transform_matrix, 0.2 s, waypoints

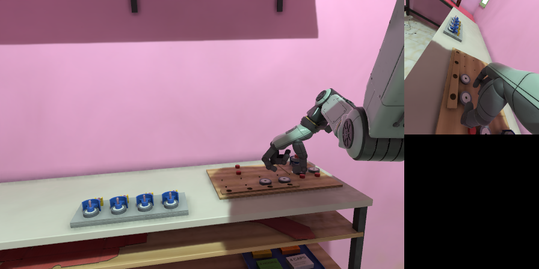R 44 -558 39, 2 -1 -100, 93 -36 2, 28, tips 22 24 129, 22 89 130, 8 52 89, -14 49 79. Base. Camera 385 254 378, -9 -97 -23, -99 10 -4
matrix: 0.365 0.931 0.015 0.044 0.931 -0.365 -0.010 -0.558 -0.004 0.018 -1.000 0.039; gripper: 0.028; thumb: 0.022 0.024 0.129; index: 0.022 0.089 0.130; middle: 0.008 0.052 0.089; ring: -0.014 0.049 0.079
base: 0.000 0.000 0.000

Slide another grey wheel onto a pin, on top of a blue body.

matrix: 0.380 0.925 0.012 0.044 0.925 -0.380 -0.009 -0.558 -0.004 0.014 -1.000 0.020; thumb: 0.022 0.023 0.128; ring: -0.013 0.049 0.079
